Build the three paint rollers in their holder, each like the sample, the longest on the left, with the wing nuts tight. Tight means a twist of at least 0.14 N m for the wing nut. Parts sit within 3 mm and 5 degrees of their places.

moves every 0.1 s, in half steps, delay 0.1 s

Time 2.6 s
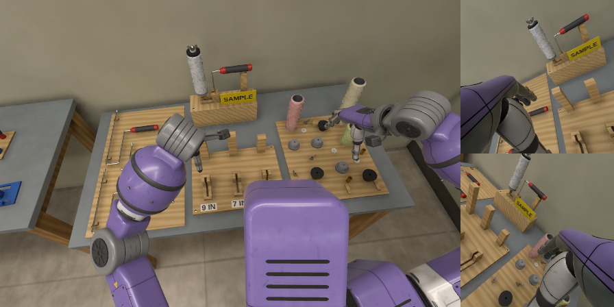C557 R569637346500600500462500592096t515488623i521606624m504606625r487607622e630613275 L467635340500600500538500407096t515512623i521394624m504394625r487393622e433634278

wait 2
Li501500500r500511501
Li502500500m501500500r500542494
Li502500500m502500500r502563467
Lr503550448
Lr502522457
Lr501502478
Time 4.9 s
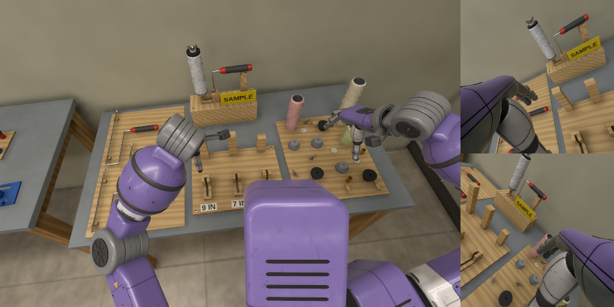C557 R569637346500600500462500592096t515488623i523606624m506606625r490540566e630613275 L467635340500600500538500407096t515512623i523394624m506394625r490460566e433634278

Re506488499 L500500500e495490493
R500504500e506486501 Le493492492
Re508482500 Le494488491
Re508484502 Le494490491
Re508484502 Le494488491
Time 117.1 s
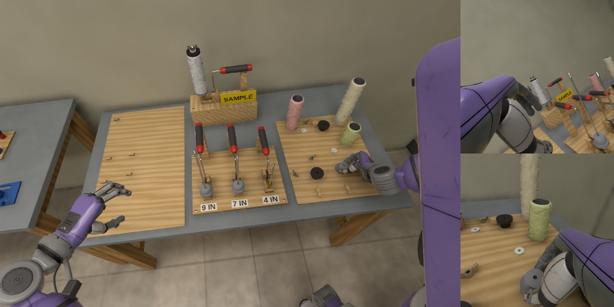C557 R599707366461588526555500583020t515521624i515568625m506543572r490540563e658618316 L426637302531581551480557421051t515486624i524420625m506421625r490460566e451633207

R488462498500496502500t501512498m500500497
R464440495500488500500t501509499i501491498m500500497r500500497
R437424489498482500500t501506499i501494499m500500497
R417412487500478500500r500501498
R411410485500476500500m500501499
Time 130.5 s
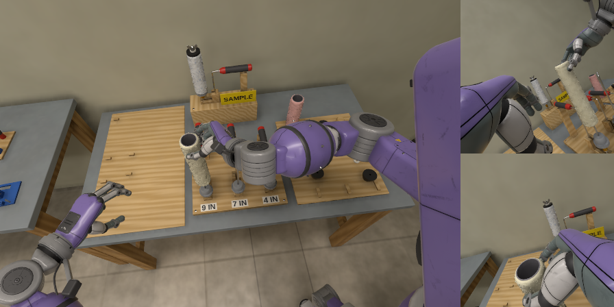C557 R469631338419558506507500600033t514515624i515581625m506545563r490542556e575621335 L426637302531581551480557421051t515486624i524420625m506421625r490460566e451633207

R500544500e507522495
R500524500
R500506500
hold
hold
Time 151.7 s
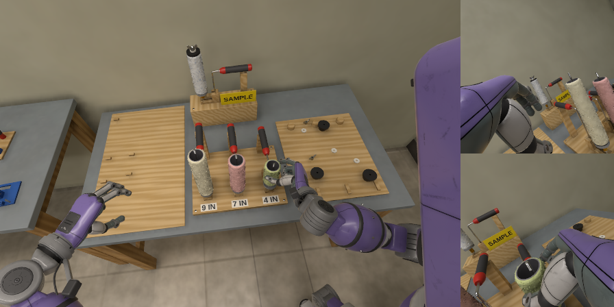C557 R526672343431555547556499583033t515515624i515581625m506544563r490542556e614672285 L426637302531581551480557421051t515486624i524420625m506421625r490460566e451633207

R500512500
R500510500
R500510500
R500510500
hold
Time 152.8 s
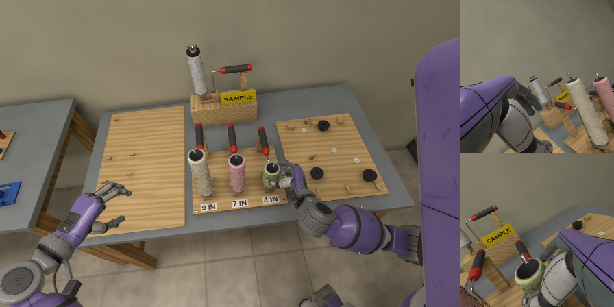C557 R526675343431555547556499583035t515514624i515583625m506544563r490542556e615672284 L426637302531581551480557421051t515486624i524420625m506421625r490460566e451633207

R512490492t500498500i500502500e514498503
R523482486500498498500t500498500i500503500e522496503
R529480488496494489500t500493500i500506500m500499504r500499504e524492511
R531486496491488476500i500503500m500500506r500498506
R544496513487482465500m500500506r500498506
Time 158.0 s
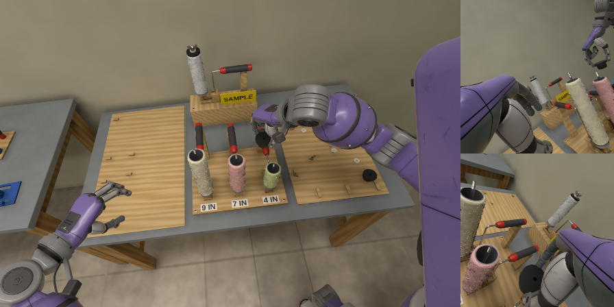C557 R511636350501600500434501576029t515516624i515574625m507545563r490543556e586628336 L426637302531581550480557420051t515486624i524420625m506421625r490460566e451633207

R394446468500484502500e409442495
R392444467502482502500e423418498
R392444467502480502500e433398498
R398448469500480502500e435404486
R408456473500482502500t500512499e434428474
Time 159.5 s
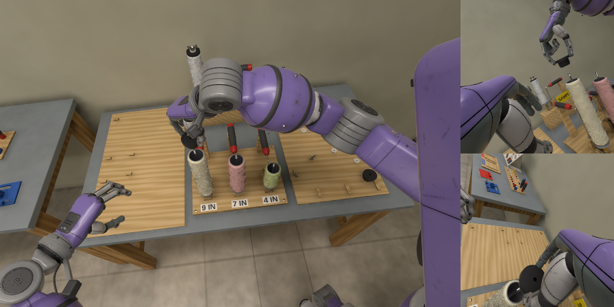C557 R469618338500600500417500555029t515516625i515574625m507545563r490543556e558601330 L426637302531581551480557421051t515486624i524420625m506421625r490460566e451633207

R500512502
R500512502
R500510502498500502500
R500510502
R500512502
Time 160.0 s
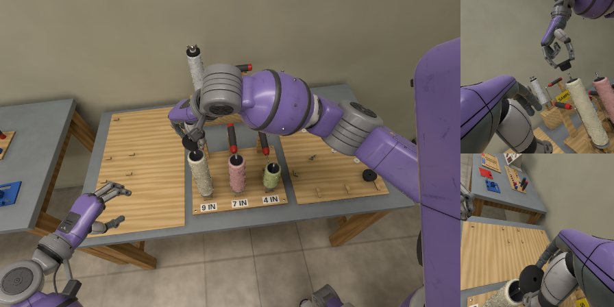C557 R469621338499600499417500555029t515516625i515574625m507545563r490543556e558604330 L426637302531581551480557421051t515486624i524420625m506421625r490460566e451633207

R500512500
R500512500
R500510500
R500510500
R500510500
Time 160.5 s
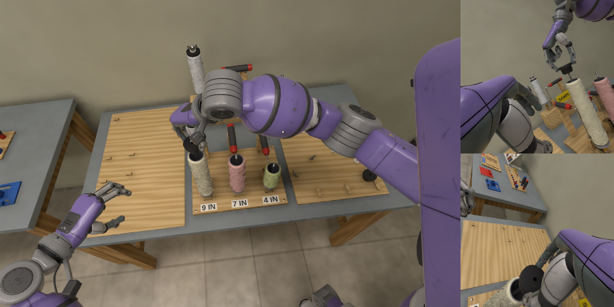C557 R469624338499600499417500555029t515516625i515574625m507545563r490543556e559606330 L426637302531581551480557421051t515486624i524420625m506421625r490460566e451633207

R500508500
hold
hold
hold
R498510500
R498520500
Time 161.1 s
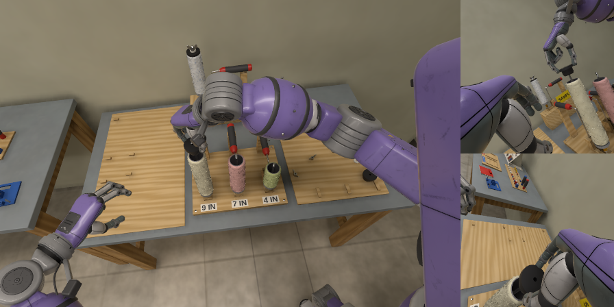C557 R469626338499600499417500555029t515516625i515574625m507545563r490543556e559607330 L426637302531581551480557421051t515486624i524420625m506421625r490460566e451633207

R498526500500500502500
R498526500
R496528499
R494530501
R494522499
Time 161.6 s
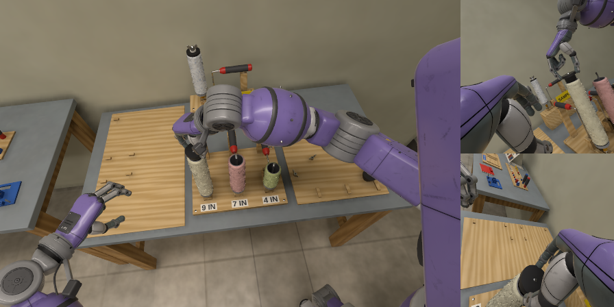C557 R468632338498600498417499555029t514516625i515574625m507545563r490543556e560611330 L426637302531581550480557420051t515486624i524420625m506421625r490460566e451633207

R496520499
hold
hold
hold
R500500500
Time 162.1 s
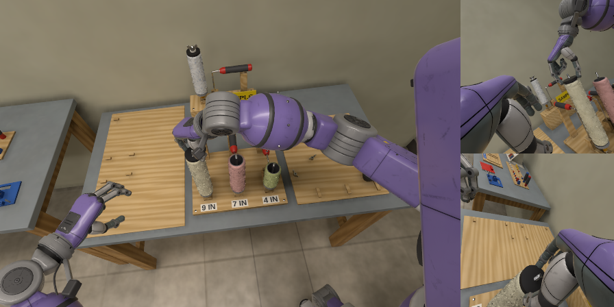C557 R467635338498600498417499555029t514516625i515574625m507545563r490543556e560613329 L426637302531581551480557421051t515486624i524420625m506421625r490460566e451633207

Rt501510499i501491499
R500500500t500503500i500497500
R500498500t500499500i500501500
Rt500499500i500501500
R500494500t500498500i500502500
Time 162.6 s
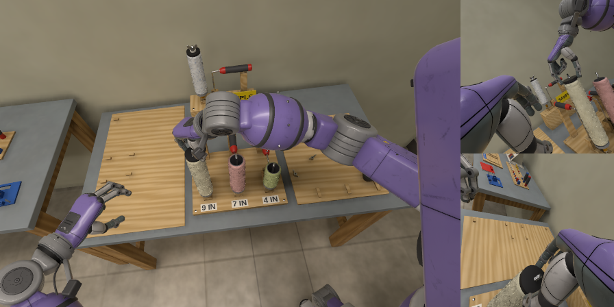C557 R467635338498600498417499555031t514514625i515575626m507545563r490543556e560612329 L426637302531581551480557421051t515486624i524420625m506421625r490460566e451633207

R502482500500498500500t500498500i500502500
R511472504t500495500i500506500m500499502r500499502
R547480518500502500500t500491500i500511500m500499506r500499505
R585496534500506500500t500494500m500498507r500498506e573510540
R611504546498512498500m500499507r500499506
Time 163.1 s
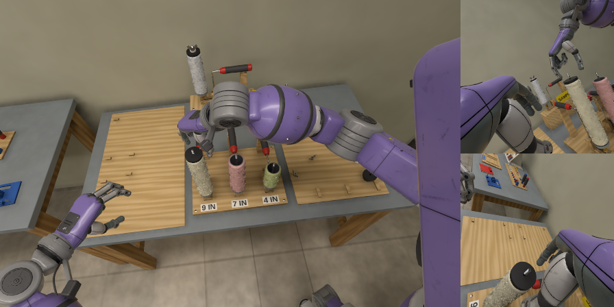C557 R474631340498600499417499556042t514507625i515585626m507544567r490541559e563611331 L426637302531581551480557421051t515486624i524420625m506421625r490460566e451633207

R620506552498520498500m500500505r500499505
R622510554498524498500m500501504
R623512556500526498500
R622514560500528498500
R616516563498530498500e599508506
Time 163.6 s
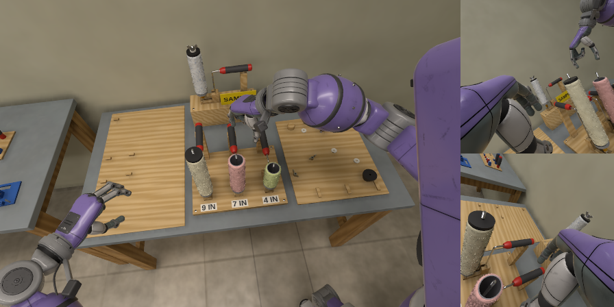C557 R509633356498600499431499573045t514506625i515588626m507544574r490540565e595618341 L426637302531581551480557421051t515486624i524420625m506421625r490460566e451633207

R613522566498532498500r500500501e596504502
R608524572500534498500
R602534577500536498500
R596538579500536498500
R587552582500534498500
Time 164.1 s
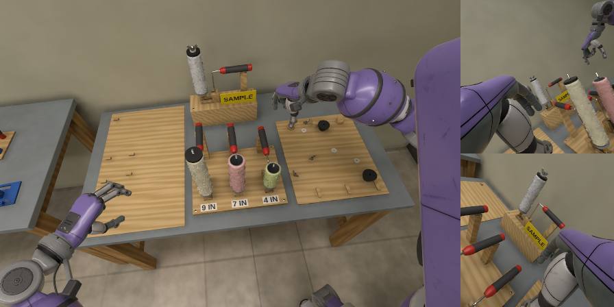C557 R537641376499600499458500591045t514506625i515588626m507544574r490540566e617620339 L426637302531581551480557421051t515486624i524420625m506421625r490460566e451633207

R583560583500534498500
R578570578500530498500e540510486
R575578573500524498500
R574584567502518500500
R575588563502516500500
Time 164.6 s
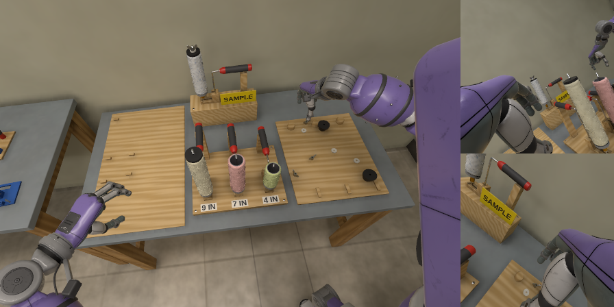C557 R556658395500600499480501598045t514506625i515588626m507544574r490540566e626623336 L426637302531581551480557421051t515486624i524420625m506421625r490460566e451633207

R578590557502512498500
R577594553500508498500
R580598549500506500500
R578596547502504500500
R575594542e502516490
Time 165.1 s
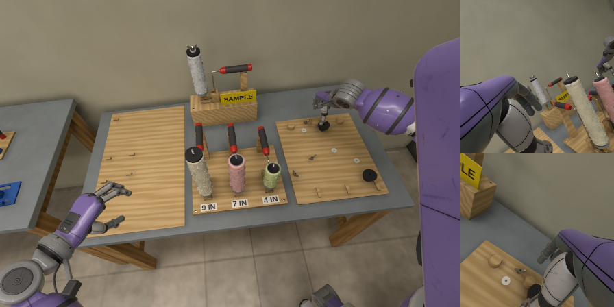C557 R580685411500600499490501599045t514506625i515588626m507544574r490540566e632629330 L426637302531581551480557421051t515486624i524420625m506421625r490460566e451633207

R564588536e493514496
R544570525e486516497
R522552513502498500500
R504526503
hold
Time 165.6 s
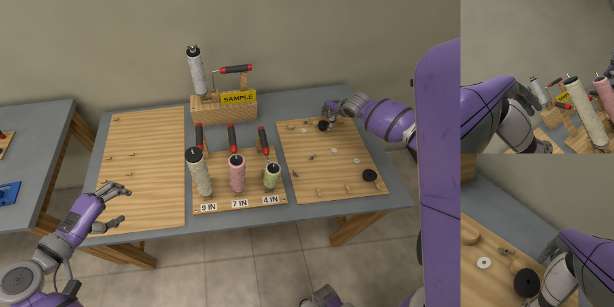C557 R590701417500600500489500599045t514506625i515588626m507544574r490540566e630633330 L426637302531581551480557421051t515486624i524420625m506421625r490460566e451633207

R498500500
hold
R500502502i500499500
R498508502t500503500i500497500
R496514501
R498518500498498500500i500496500
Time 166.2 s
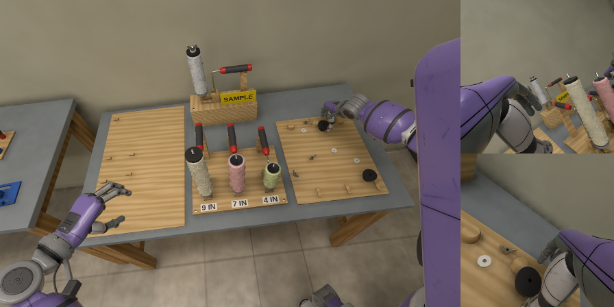C557 R590702417500600500489500599044t514506625i515586626m507544574r490540566e629633330 L426637302531581551480557421051t515486624i524420625m506421625r490460566e451633207

R500516500t500502500i500497500
Rt500503500i500496500
R498502500i500496500
Ri500496500
Rt501503500i500495500
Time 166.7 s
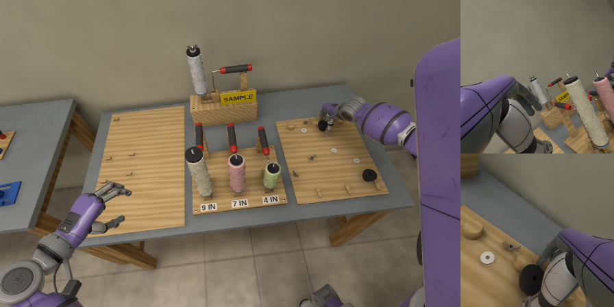C557 R590705417500600500488501599036t514511625i515580626m507544574r490540566e627635330 L426637302531581551480557421051t515486624i524420625m506421625r490460566e451633207

Ri500495500
Rt500504500i500494500
Rt500504500i500494500
Rt500504500i500497500
Rt500503499i500495499
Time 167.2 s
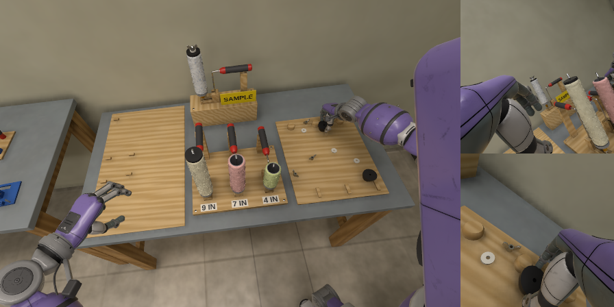C557 R590705417500600500488501599030t515514625i515574626m507544574r490540566e627635330 L426637302531581551480557421051t515486624i524420625m506421625r490460566e451633207

R500498500t500507499i501491498m500500498r500500498
R498484498t501511498i502487497m500500497r500500497
R493464492500496500500t501512499m500500497
R473442474500490500500t501513499i501488498m500500497r500500497
R450428455500486502500m500500497r500500497
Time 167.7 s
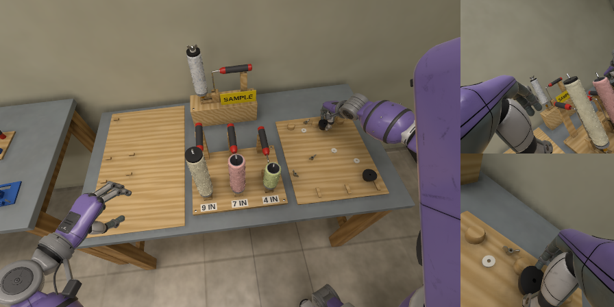C557 R588700415500600500486500599029t515514624i515572625m507544571r490540563e629633330 L426637302531581551480557421051t515486624i524420625m506421625r490460566e451633207

R435416441500484500500m500500497
R430412436500484500500m500500497r500501497
R427412438498486500500
R423410439498486502500m500500497r500501497e497476514
R420412442498484502500e484476519
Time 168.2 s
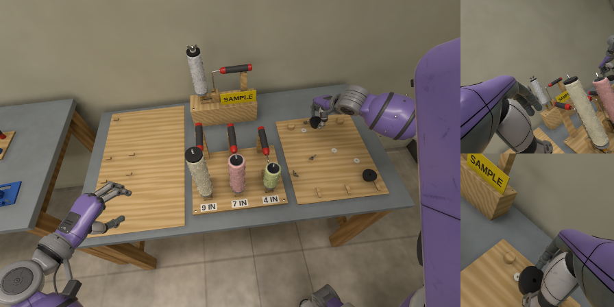C557 R570677400500600501473500596029t515515625i515572626m507544566r490541559e637628329 L426637302531581551480557421051t515486624i524420625m506421625r490460566e451633207

R417414448498480500500m500500497r500501498
R410416453498478500500
R405422454498478500500
R400426450500480500500m500501499r500501499
R398434442500482500500
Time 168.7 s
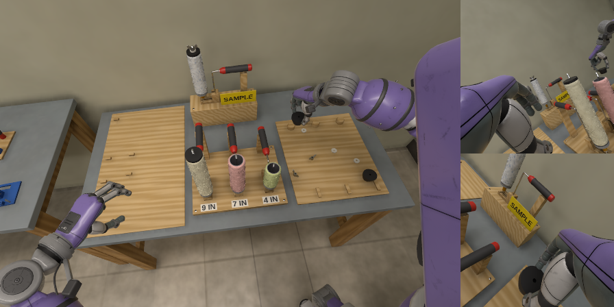C557 R544653385500600500454500589029t515515625i515572625m507544563r490543556e624623336 L426637302531581550480557420051t515486624i524420625m506421625r490460566e451633207

R402444432498486500500e426486521
R405448425498490500500
R409450420500494500500
R410454414500494500500
R414454413
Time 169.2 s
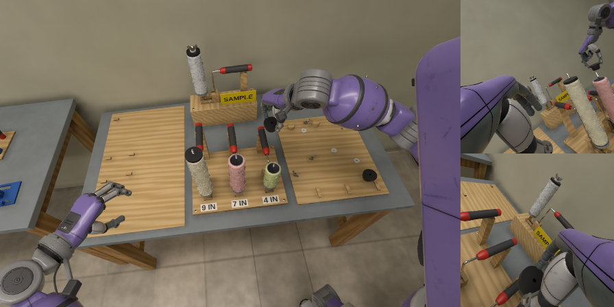C557 R519639364500600500446500584029t515515625i515572625m507545562r490543556e602620340 L426637302531581550480557420051t515486624i524420625m506421625r490460566e451633207

R414454411500496500500e406476499
R418456411500494500500e407472495
R425460419500494500500e415474488
R447478440498494500500
R469490465498492502500
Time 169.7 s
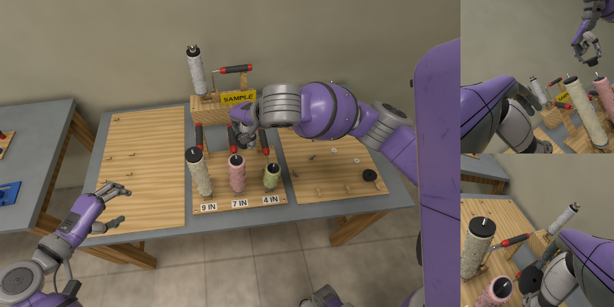C557 R499629343500600500442500582029t515515625i515572625m507545562r490543556e579614338 L426637302531581551480557421051t515486624i524420625m506421625r490460566e451633207

R487502485
hold
R500500500
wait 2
R500504502
R500510502
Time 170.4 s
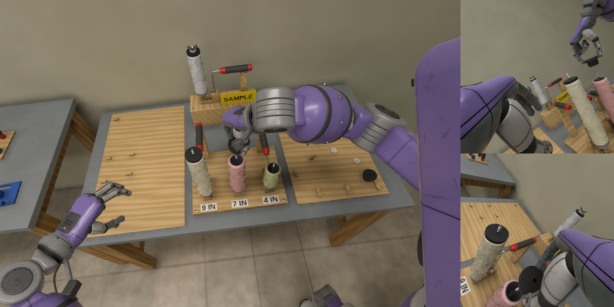C557 R497629341500600499441501580029t515515625i515572625m507545562r490543556e578614338 L426637302531581551480557421051t515486624i524420625m506421625r490460566e451633207

R498512502
R498512502
R498512502
R500512502
R500510502
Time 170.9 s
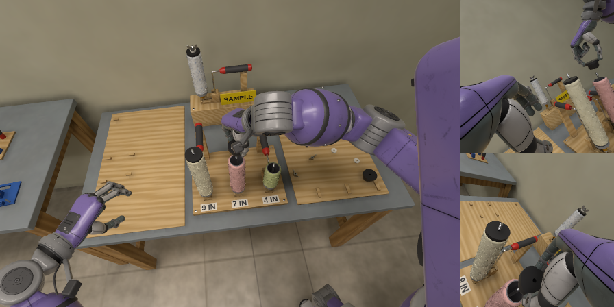C557 R497632341500600499441501580029t515515625i515572625m507545562r490543556e578616338 L426637302531581551480557421051t515486624i524420625m506421625r490460566e451633207

R498510502
R498510502
R498508500
R500504500
R500504500
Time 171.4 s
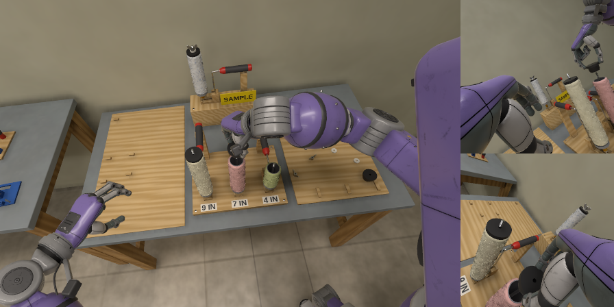C557 R496635342500600499441501580029t515515625i515572625m507545562r490543556e579617337 L426637302531581551480557421051t515486624i524420625m506421625r490460566e451633207

R500508500
R500510500
R500510500
R500506500
hold
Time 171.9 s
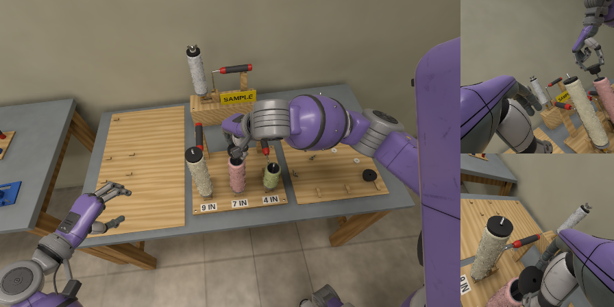C557 R496637342500600499441501580029t515515625i515572625m507545562r490543556e579618337 L426637302531581551480557421051t515486624i524420625m506421625r490460566e451633207

hold
R500510500
R500522500
R500528500500500498500
R500528498
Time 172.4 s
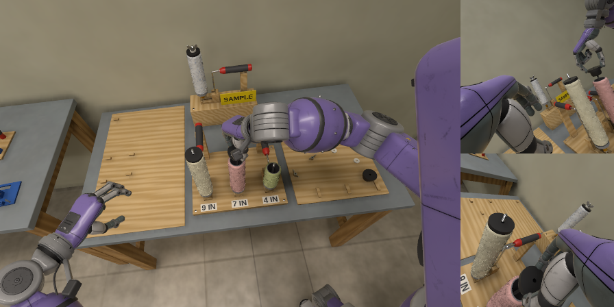C557 R496639342500600499441501580029t515515625i515572625m507545562r490543556e580620337 L426637302531581551480557421051t515486624i524420625m506421625r490460566e451633207

R498526498
R496524499
R496524499
R498522498t500513498
hold
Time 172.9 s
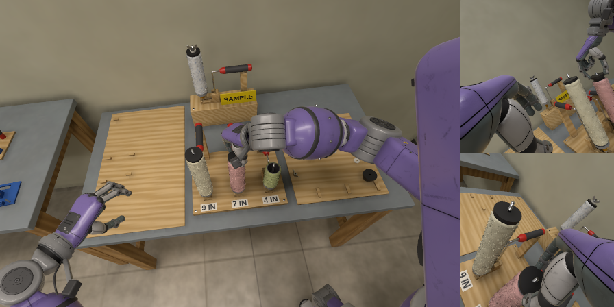C557 R496646341501600499441501580029t515515625i515572625m507545562r490543556e580624336 L426637302531581551480557421051t515486624i524420625m506421625r490460566e451633207

R500504500
hold
R500500500
Rt500509499i501490498
R500498500t500503500i500497500
Rt500499500i500501500
R500498500t500499500i500501500
R500496500t500498500i500502500
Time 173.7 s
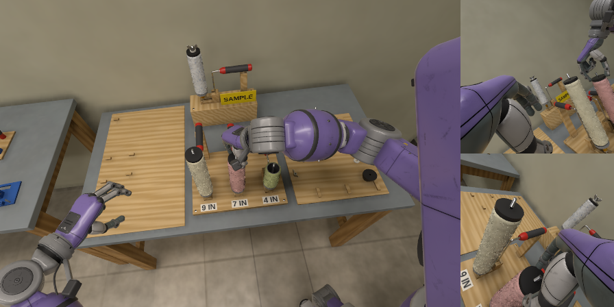C557 R496648341501600499441501580031t514514624i514573626m507545562r490543556e580624335 L426637302531581551480557421051t515486624i524420625m506421625r490460566e451633207

R504482501t500498500i500502500e501486506
R514474503500504500500t500495500i500507500m500499502r500499502e506482509
R550488517500514500500t501491500i501512500m500499506r500499505
R586510528500524500500t501493500i501511500m500498507r500497506
R613522536500530500500t501497500m500499507r500498506
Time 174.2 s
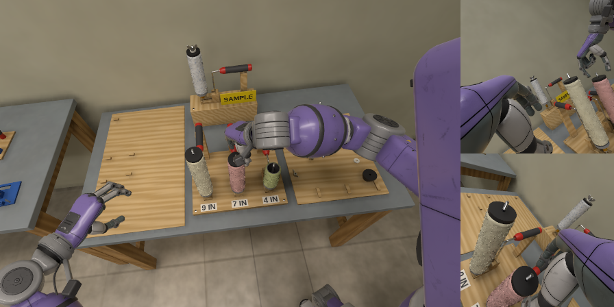C557 R503644343500600499446501584043t515506625i515584626m507544567r490542559e588624338 L426637302531581551480557421051t515486624i524420625m506421625r490460566e451633207

R623526538500532500500t500501500m500500506r500499505
R623526538500532500500e608510500
R627528539498534498500e612504493
R623528536498534498500e605502485
R628530535500536500500r500500501e609498478
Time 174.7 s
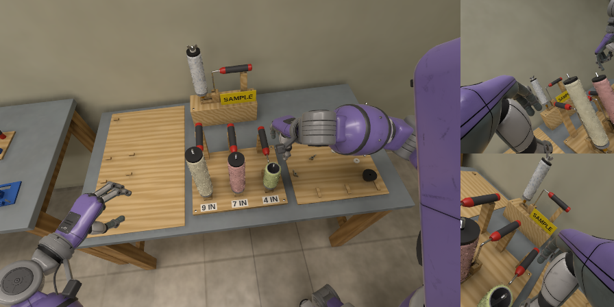C557 R532651352500600499470501595045t515506625i515588626m507543574r490540565e611627338 L426637302531581551480557421051t515486624i524420625m506421625r490460566e451633207

R623534530500540500500e602494472
R623538526500544498500
R620548513500548498500
R617558498498550498500
R613562489500548500500
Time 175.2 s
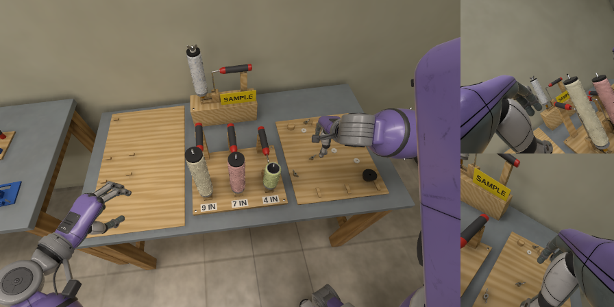C557 R565661359499600500509501600045t515506625i515588626m507543574r490540566e638625329 L426637302531581551480557421051t515486624i524420625m506421625r490460566e451633207

R613566485500542500500
R613566487500536498500
R613566489500534498500
R610570490500534500500
R606572492498534500500
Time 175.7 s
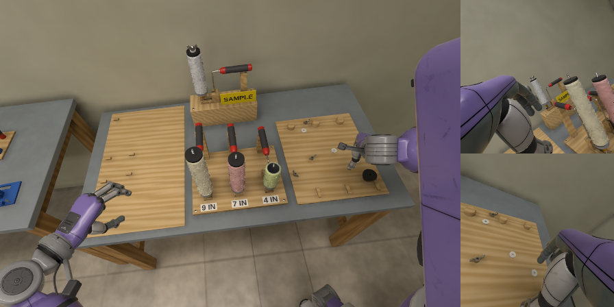C557 R596678356500600500546500589045t515506625i515588626m507543574r490540566e658617317 L426637302531581551480557421051t515486624i524420625m506421625r490460566e451633207

R595578493498532498500
R579580494500528498500
R550570496500520500500
R519550498500510500500
R502528498
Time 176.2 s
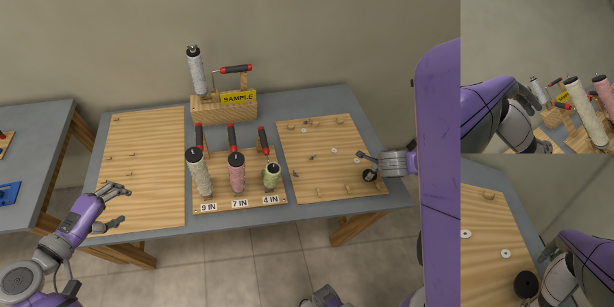C557 R619698355500600500568501574045t515506625i515588626m507543574r490540566e663613312 L426637302531581551480557421051t515486624i524420625m506421625r490460566e451633207

R498510500
Re497496505
hold
hold
hold
